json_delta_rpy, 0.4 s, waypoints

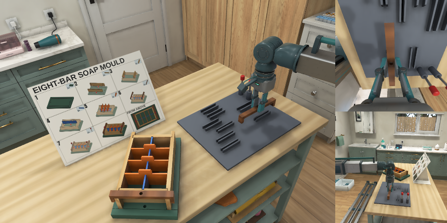R 200 -650 73, 0 0 -100, 0 -100 0, 17. Base. Camera 810 -191 657, -35 -70 -63, -85 52 -10

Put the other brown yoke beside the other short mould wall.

{"arm": {"position": {"x": 31.5, "y": -9.4, "z": 89.9}, "rotation": {"roll": 0.4, "pitch": 0.3, "yaw": 0.5}, "grip": 0.00}, "base": {"forward": 0.4, "left": 0.0, "turn_left": 0.0}}
